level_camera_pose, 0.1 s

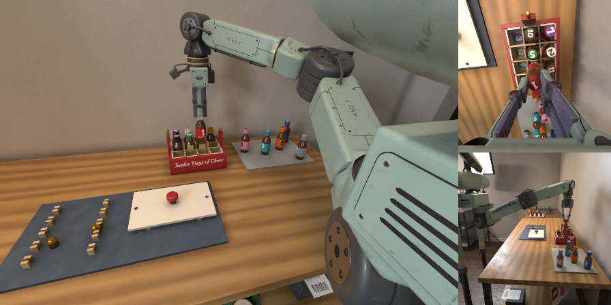R -88 236 668, 0 100 0, -16 0 99, 20. Base. Camera 418, 2 50 87, 100 -3 0
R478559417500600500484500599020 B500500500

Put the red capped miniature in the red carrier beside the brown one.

R478559417500600500484500599010
